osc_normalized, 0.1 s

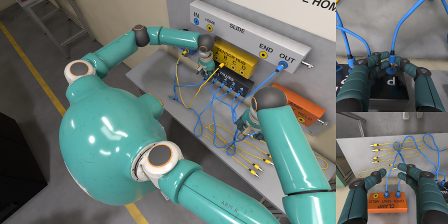R 338 -333 1053, 12 -1 -99, 0 100 -1, 24, tips 0 -21 145, 12 20 146, -12 20 146. L 527 22 911, 10 0 -100, 2 100 0, 10, tips 0 14 145, 12 -13 146, -12 -13 146. Base. Camera 11 -368 1675, 26 44 -86, 72 -68 -13

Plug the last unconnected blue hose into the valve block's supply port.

[0.000, 0.000, 0.000, 0.000, 0.000, 0.000, 0.62, 0.000, 0.000, 0.000, 0.000, 0.000, 0.000, 0.000, 0.000, 0.000, 0.014, 0.001, 0.000, 0.000, 0.000, 0.000, 1.00, 0.000, 0.000, 0.000, 0.000, 0.000, 0.000, 0.000, 0.000, 0.000, 0.000, 0.000, 0.000]
